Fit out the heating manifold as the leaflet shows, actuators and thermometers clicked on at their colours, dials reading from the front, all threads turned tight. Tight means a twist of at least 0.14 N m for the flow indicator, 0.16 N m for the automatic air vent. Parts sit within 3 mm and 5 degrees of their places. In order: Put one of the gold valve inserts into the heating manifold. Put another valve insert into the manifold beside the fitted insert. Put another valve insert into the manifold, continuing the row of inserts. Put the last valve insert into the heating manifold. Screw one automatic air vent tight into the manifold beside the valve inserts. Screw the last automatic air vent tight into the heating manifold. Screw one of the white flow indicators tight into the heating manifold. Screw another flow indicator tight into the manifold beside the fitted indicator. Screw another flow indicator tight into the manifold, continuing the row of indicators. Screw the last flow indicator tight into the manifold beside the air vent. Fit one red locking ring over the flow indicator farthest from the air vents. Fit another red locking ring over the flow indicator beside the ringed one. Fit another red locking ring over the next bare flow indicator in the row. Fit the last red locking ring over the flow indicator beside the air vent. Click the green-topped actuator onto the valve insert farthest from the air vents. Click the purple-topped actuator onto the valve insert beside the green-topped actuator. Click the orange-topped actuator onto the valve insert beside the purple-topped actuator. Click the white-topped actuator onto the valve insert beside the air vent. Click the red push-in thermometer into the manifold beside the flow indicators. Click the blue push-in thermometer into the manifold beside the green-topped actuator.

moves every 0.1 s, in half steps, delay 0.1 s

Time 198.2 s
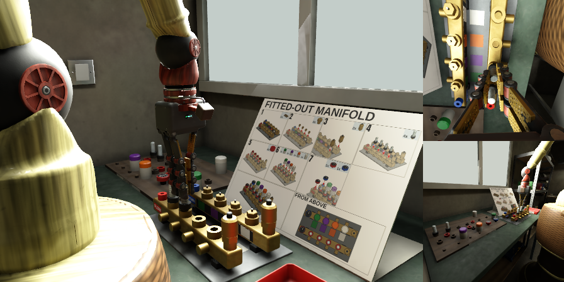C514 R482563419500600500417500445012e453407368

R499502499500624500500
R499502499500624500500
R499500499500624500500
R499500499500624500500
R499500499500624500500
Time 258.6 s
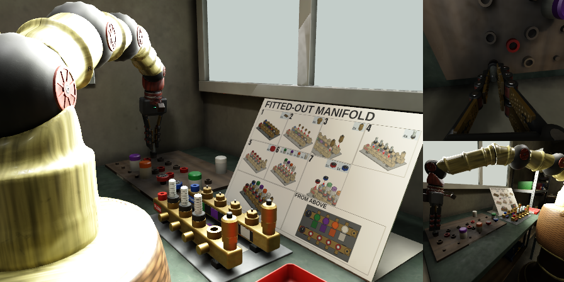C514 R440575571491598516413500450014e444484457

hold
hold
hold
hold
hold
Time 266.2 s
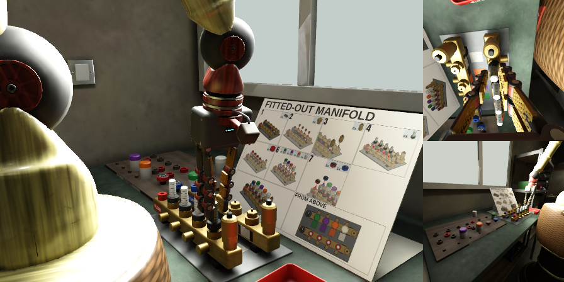C514 R497563395491598517413500451023e455407355

R497498497496500499500
R497498497493500496500
R497498500487500493500
R499496501484500490500
R499496501484500490500
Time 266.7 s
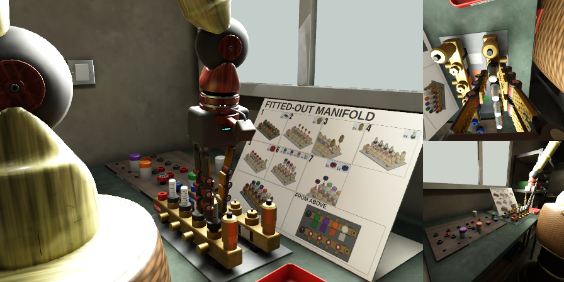C514 R497563395493599511413499451023e455406356

R497498500487500493500
R497498500492500494500
R500496500494500497500
hold
hold
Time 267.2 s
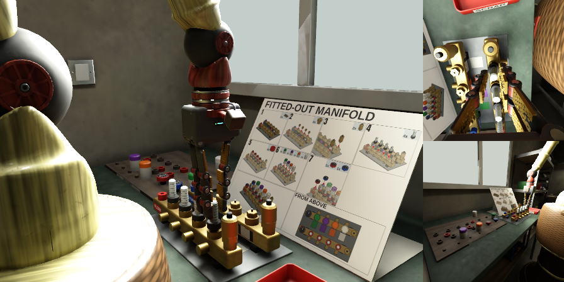C514 R497563396499600500413500451023e455405359

hold
R497498497500500500484
hold
hold
hold
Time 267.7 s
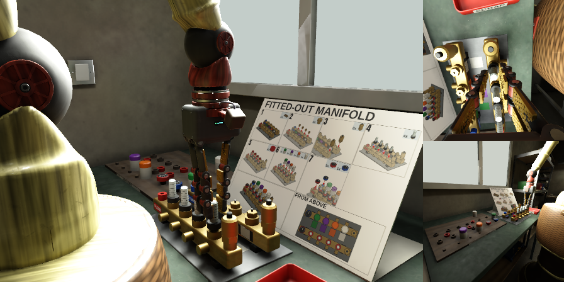C514 R497563396499600500413499451023e455405360

hold
hold
hold
hold
hold
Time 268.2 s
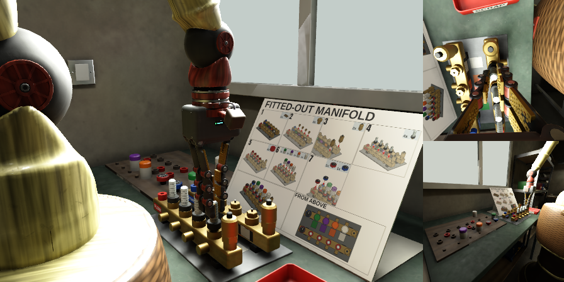C514 R497563396499600500413499451013e455405360

hold
hold
hold
hold
hold
R500496497500548500500
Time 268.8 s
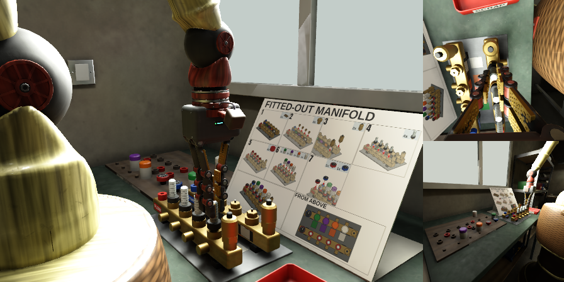C514 R497563396499600500413499451012e455405360

R500496497500596500500
R499496496500616500500
R499496496500616500500
R499496496500618500500
R499496496500618500500
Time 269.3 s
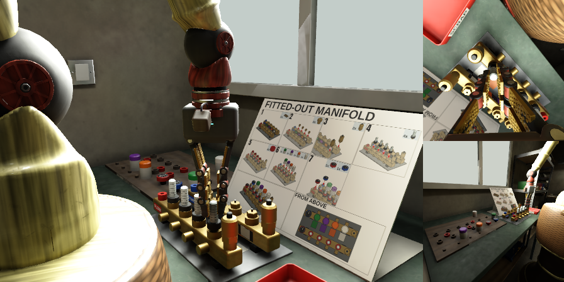C514 R497563396500600500403500524012e455405359

R497496497500618500500
R497496497500618500500
R497496497500618500500
R496496499500618500500
R496496499500618500500
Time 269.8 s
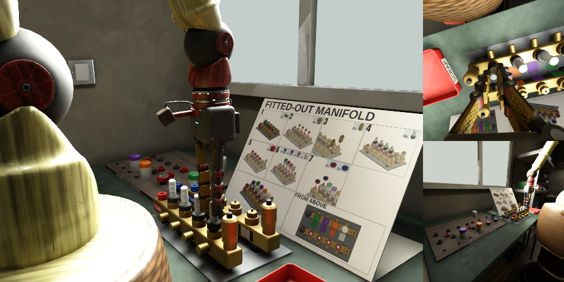C514 R497563396500600500475500597012e455405360

R496496499501616501500
R496496499501616501500
R497496500500618500500
R497496500501618501500
R497496500501618501500
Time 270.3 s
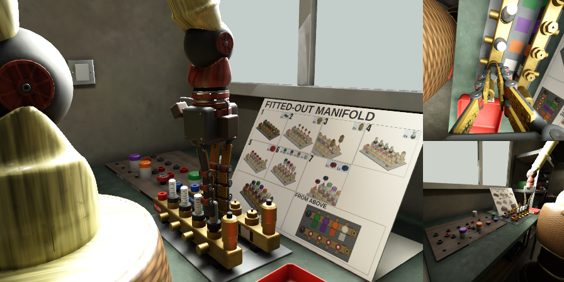C514 R497563395500600499573501568012e455405360

R499496501501618501500
R499496501500618500500
R500496500500618500500
R500496500501610499510
R500496500501570499500
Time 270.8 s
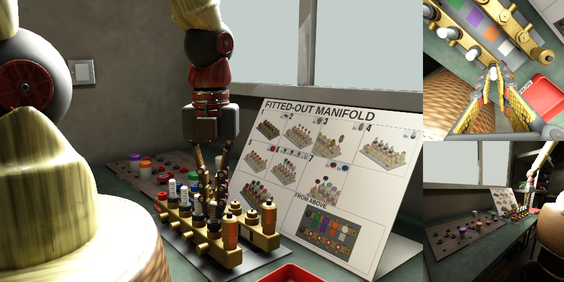C514 R496563395499600499595501469012e455405360

R500496500500526500500
hold
R500496497
R499496496501500499500
R499496496501492499500
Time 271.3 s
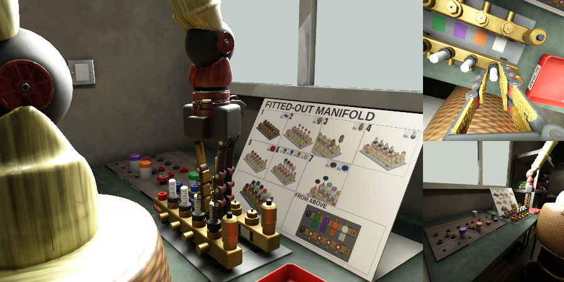C514 R497563396499600499581500441022e455405360

R499498499500450500500
R499498499500406500500
R499498499500382500500
R500496497500378500500
R500496497500376500500
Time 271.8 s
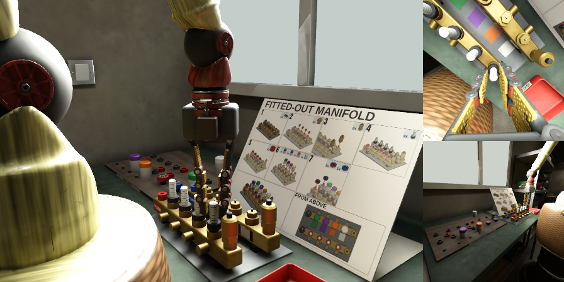C514 R497563396500600499600500494022e455405360

R500496497501376501500
R497498497501378501500
R500498497500378500500
R500498497500376500500
R499496499500376500500
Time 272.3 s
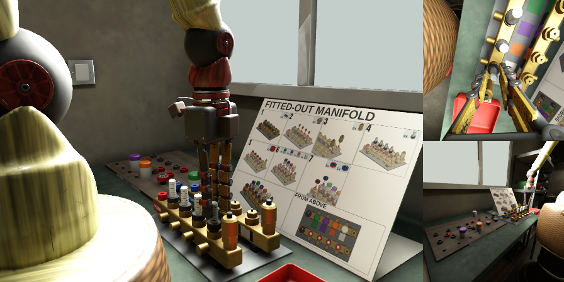C514 R497563396499600499549501587022e455405360

R499496499500378500500
R497496497501378499500
R499498496500378500500
R500498497500376500500
R501498499500376500500
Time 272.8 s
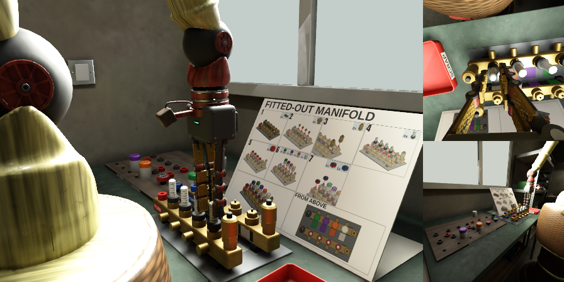C514 R497563396500600500443500582022e455405360

R500496497500378500500
R497496497500378500500
R497498497500376500500
R499498499500376500500
R500498497500378500500
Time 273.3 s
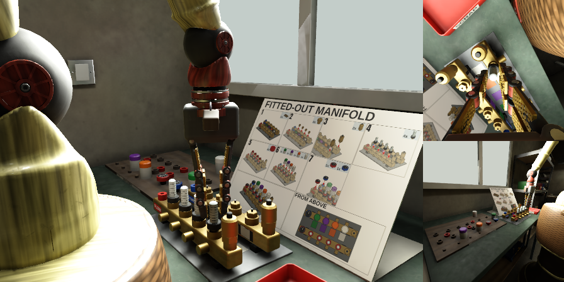C514 R497563396500600500400500495022e455404360

R500496497500378500500
R500496497501376501500
R499496499501376501500
R499498499501378499500
R497498497501378499500
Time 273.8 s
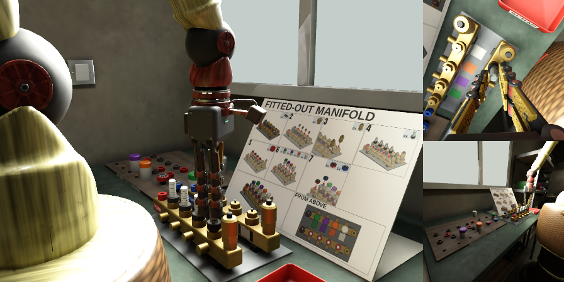C514 R497563396499600500472499404022e456404360

R497498497500386500484
R500496497500426500500
hold
hold
R497498497500500500500
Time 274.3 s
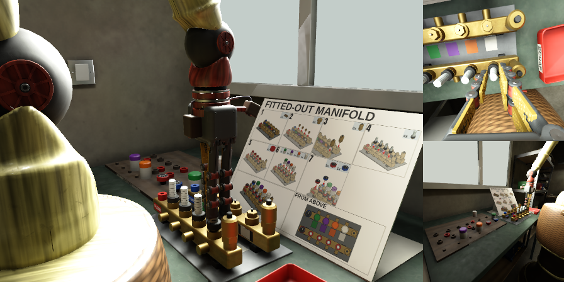C514 R497563396499600500547500412021e456404360

hold
hold
hold
hold
hold
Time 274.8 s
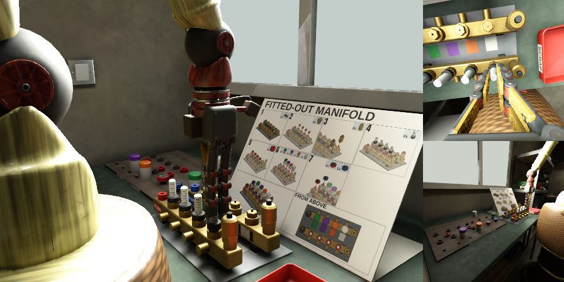C514 R497563396499600500547500412012e455404360

hold
hold
R499498496500550500500
R499498496500600500500
R499498496500622500500
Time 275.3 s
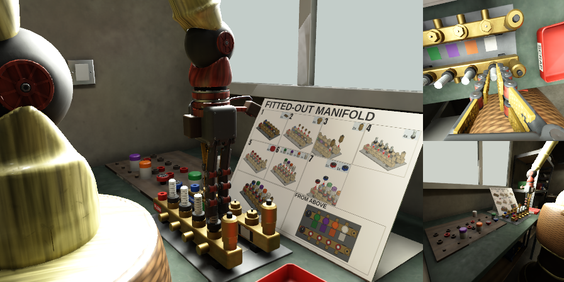C514 R497563396499600500535500406012e455404360

R497498497500624500500
R497498497500624500500
R497498497500622500500
R497498497500622500500
R499498499500624500500
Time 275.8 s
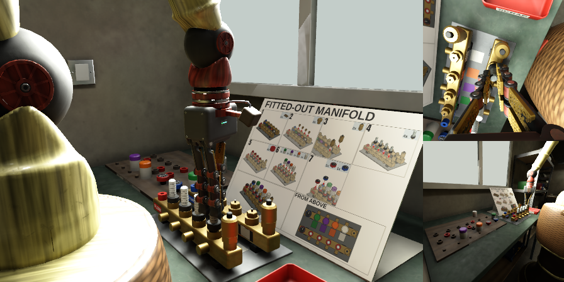C514 R497563396500600500431500427012e455404360

R499498499500624500500
R499498499500624500500
R499498499500622500500
R499498499500622500500
R499498499500624500500
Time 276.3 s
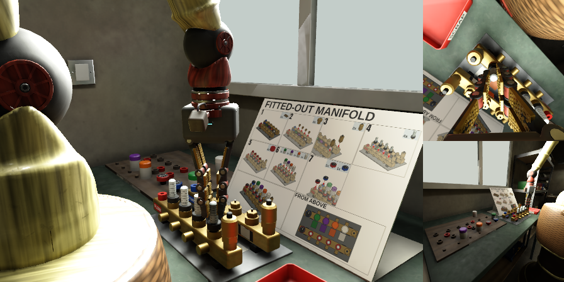C514 R497563395500600499405500530012e455404360

R500498500500624500500
R500498500500622500500
R500498500500622500500
R500498500501624499500
R501498499500624500500
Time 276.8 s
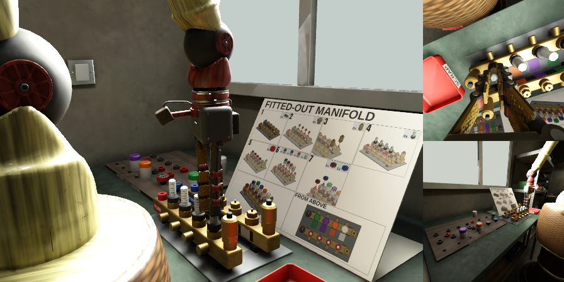C514 R497563396499600499485501599012e456405360

R501498499500624500500
R501498499500624500500
R500498497499622499500
R500498497499622499500
R500498497500624500500
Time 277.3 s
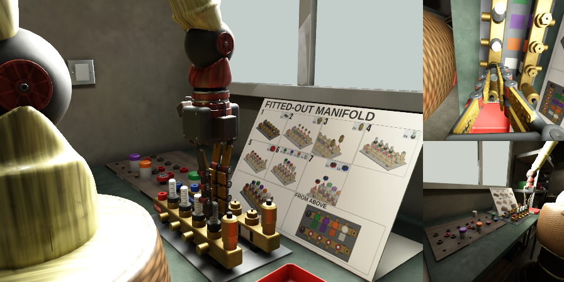C514 R496563396499600500576501564012e456405360

R500498497500624500500
R500498497500622500500
R500498497500614500510
R500498497500574500500
hold
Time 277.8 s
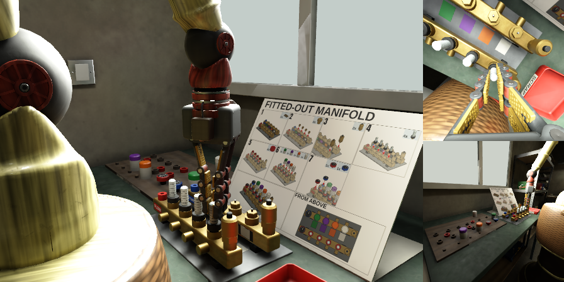C514 R497563396499600500587501451012e456404360

R499496496500504500500
hold
hold
R499498499500492500500
R499498499500450500500
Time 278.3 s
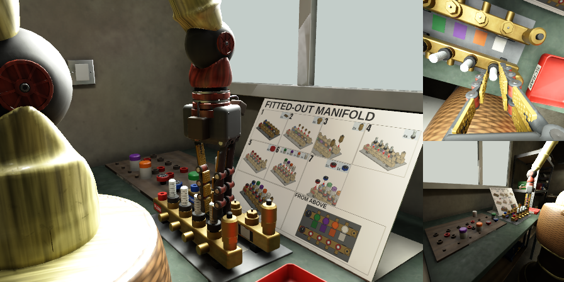C514 R497563396499600500581501441022e456404360

R499498499500404500500
R500498497500382500500
R500498497500378500500
R500496497501378499500
R497496497501378499500
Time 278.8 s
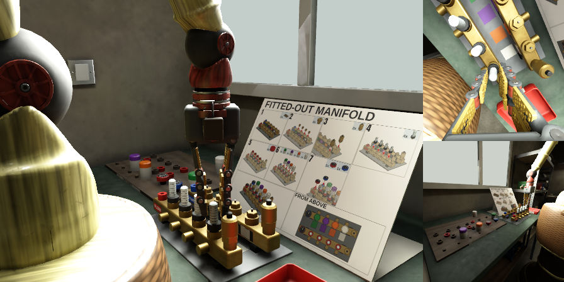C514 R497563396499600499600501505022e456405361

R497496497500376500500
R500498497500376500500
R500498497500378500500
R500498497500378500500
R497496497500376500500
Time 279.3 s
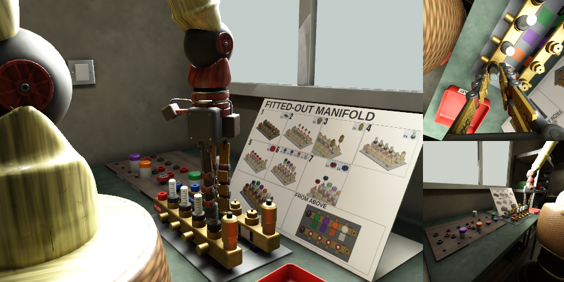C514 R497563396500600500529500596022e456404360

R497496497500376500500
R497498497500378500500
R500498497500378500500
R500498497500378500500
R500496497500376500500
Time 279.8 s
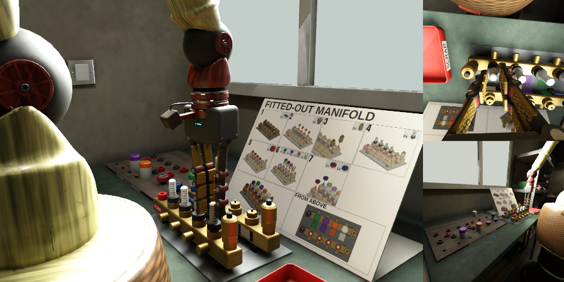C514 R497563396500600500426500567022e456404360

R499498499500376500500
R499498499500378500500
R497498497500378500500
R499496496500376500500
R500496497501376499500
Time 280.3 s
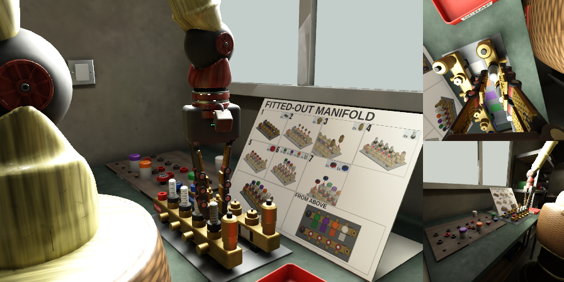C514 R497563396499600500407499463022e456404360

R500496497501378499500
R497498497500378500500
R499498499500376500500
R499498499500376500500
R500496497500386500485
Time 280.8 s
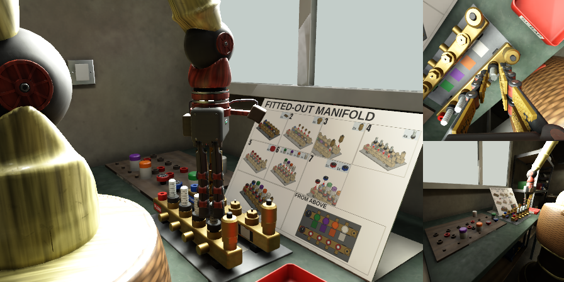C514 R497563396499600500493500400022e456404360

R500496497500428500500
R500498497500472500500
hold
hold
R499496499
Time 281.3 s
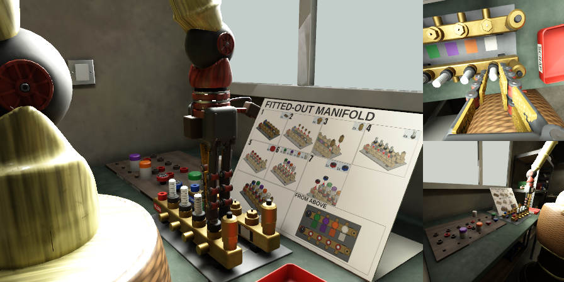C514 R497563396499600499547500412021e456405361

hold
hold
hold
hold
hold
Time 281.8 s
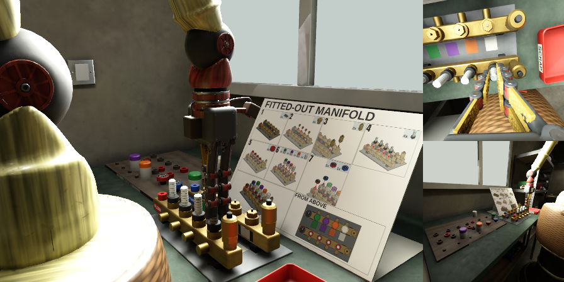C514 R497563396499600499547500411012e456405361

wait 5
R499494496
hold
hold
R499494496501550499500
R499494496500600500500
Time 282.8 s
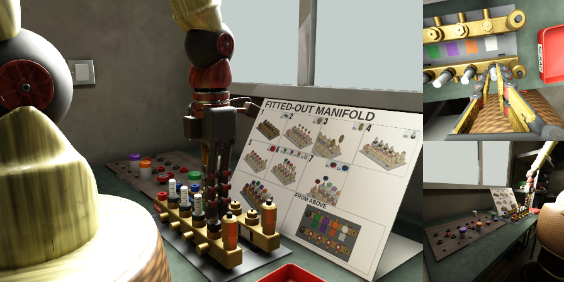C514 R497563396499600499546500411012e456405360

R499494496500622500500
R499494496500624500500
R499494496500624500500
R499494496500624500500
R499494496500624500500
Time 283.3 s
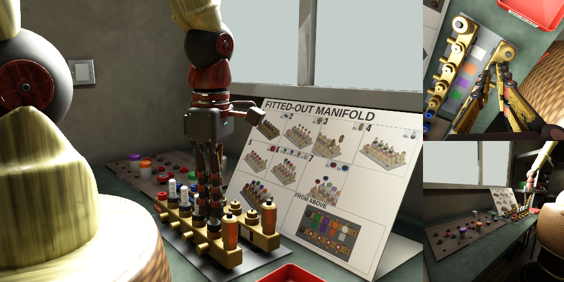C514 R497563396500600500449500414012e456404360

R499494496500624500500
R497494497500622500500
R497494497500622500500
R497494497500624500500
R499494499500624500500
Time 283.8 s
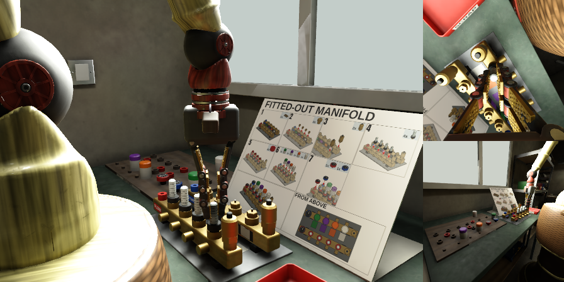C514 R497563396500600500400500508012e456404360

R499494499500622500500
R499494499500622500500
R499494499500624500500
R500494497500624500500
R500494497500624500500
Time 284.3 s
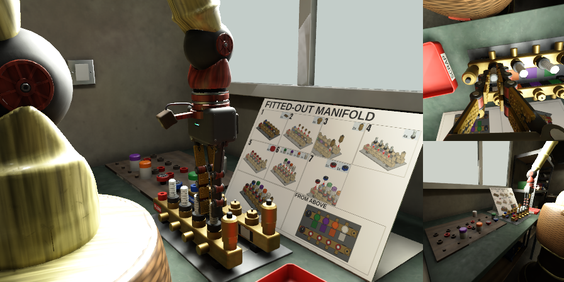C514 R497564396500600499464500593012e456404361

R500494497500624500500
R500494497500622500500
R500494497500622500500
R500494497500624500500
R500494497500624500500
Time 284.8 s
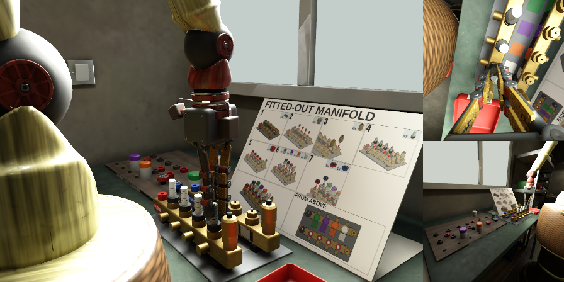C514 R497564396499600500568501573012e456405361

R500494497500622500500
R500494497500622500500
R500494497500624500500
R500494497500616500510
R500494497500574500500
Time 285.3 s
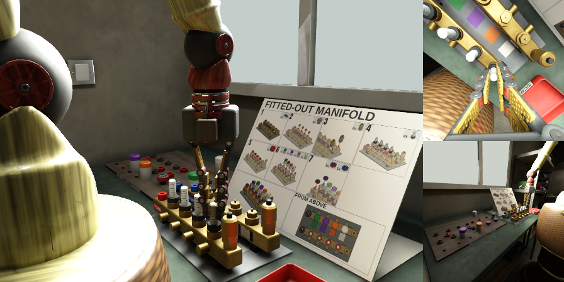C514 R497564396499600500595501470012e456405361

hold
hold
hold
hold
R497498497500492500500
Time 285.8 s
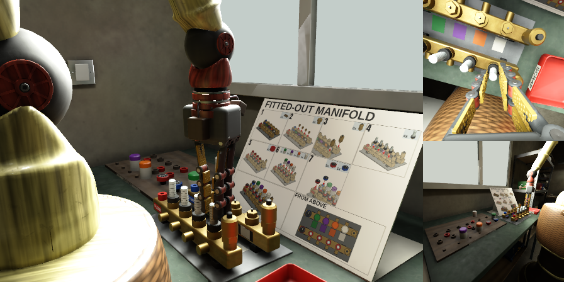C514 R497563396499600500580500441022e456404360

R499498496500454500500
R499498496500412500500
R499498496500392500500
R499496499500388500500
R499496499500386500500
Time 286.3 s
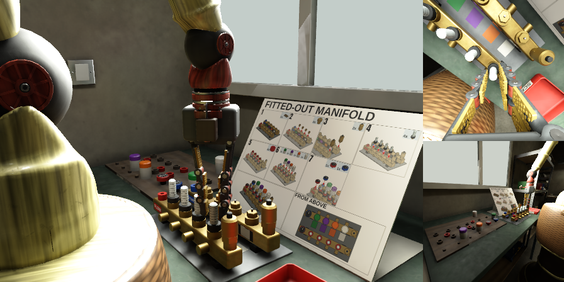C514 R497563395499600500599501489022e456404361

R499496499500386500500
R499498496500388500500
R500498497500388500500
R500498497500386500500
R499496499500386500500
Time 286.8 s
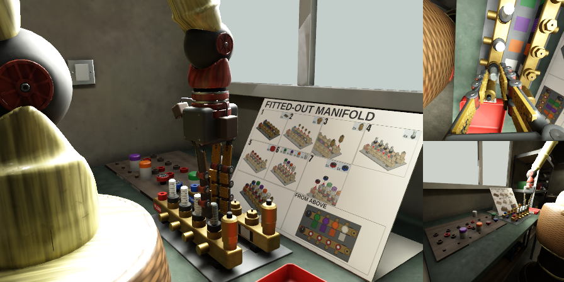C514 R497563396500600499560501580022e456404361

R497496497500386500500
R499496496500386500500
R499498496500386500500
R500498497500388500500
R499498499500388500500
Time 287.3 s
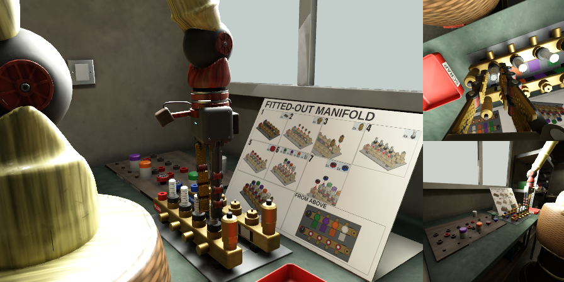C514 R497563396500600499462501592022e456404360

R499498499500386500500
R497498497500386500500
R500496497500394500485
R500496497500432500500
hold
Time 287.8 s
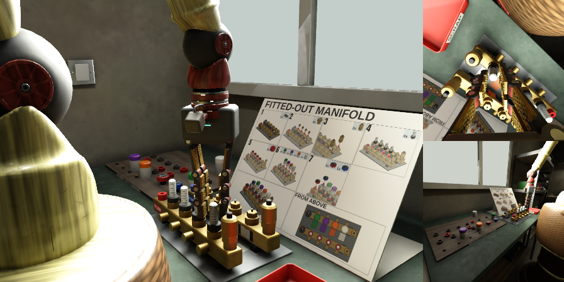C514 R497563396500600500401500516022e456404361

hold
hold
hold
hold
hold
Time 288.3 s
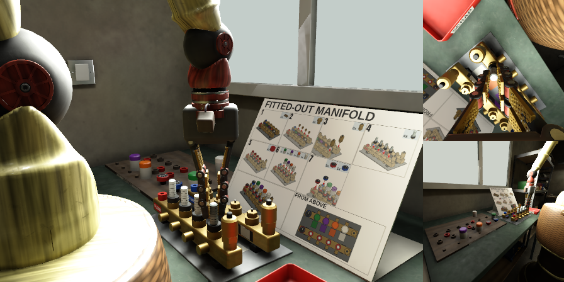C514 R497563396500600500400500505013e456404361

hold
hold
hold
hold
R499496499500508500500
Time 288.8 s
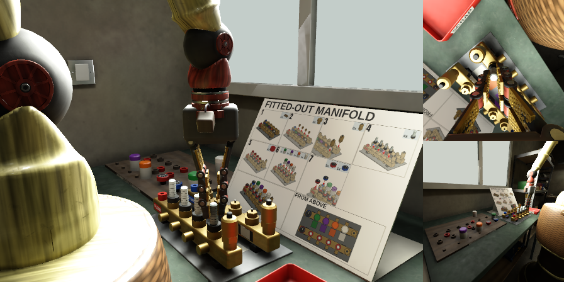C514 R497563396500600500400500505012e456404361

R499496499500546500500
R499498499500588500500
R499498499500610500500
R499498499500614500500
R499498499500614500500
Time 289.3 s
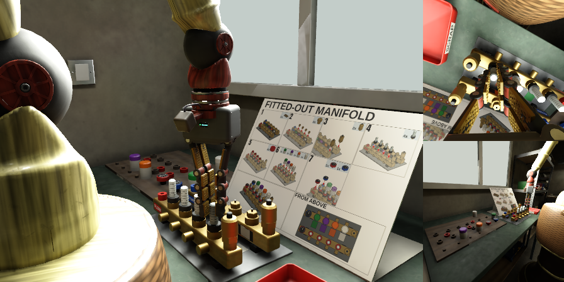C514 R497563396500600499417500555012e456404361

R499498499501614499500
R500498497501614499500
R500498497500614500500
R500498497500614500500
R500498497500614500500
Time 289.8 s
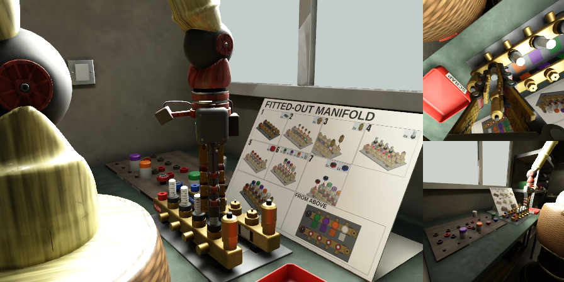C514 R497563396500600499505501600012e456404361

R500498497500614500500
R500498497500614500500
R500498497500614500500
R500498497500614500500
R500498497500614500500
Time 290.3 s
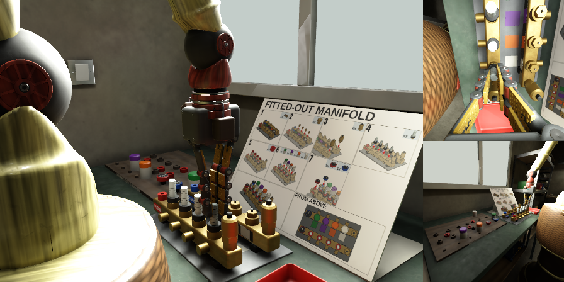C514 R497563396499600500589501546012e456404361

R500498497500612500500
R500496497500600500500
R500496497500584500500
R500496497499562499500
R500498497499542499500
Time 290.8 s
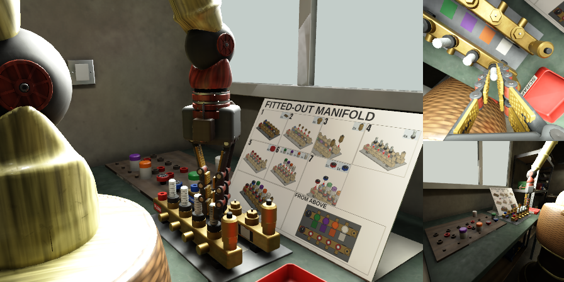C514 R497563396499600500591501458012e457404361

R500498497500522500500
hold
hold
R500496497500500500510
hold
hold
